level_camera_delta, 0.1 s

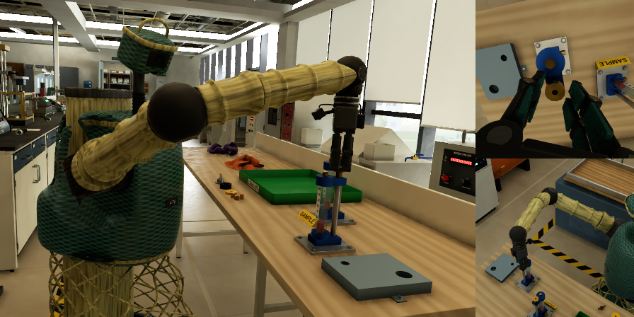R 279 166 1011, 0 100 0, 19 0 98, 39. Base. Camera 1216, 1 16 99, 100 -5 0

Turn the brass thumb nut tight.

R501501501500474500500 B500500500
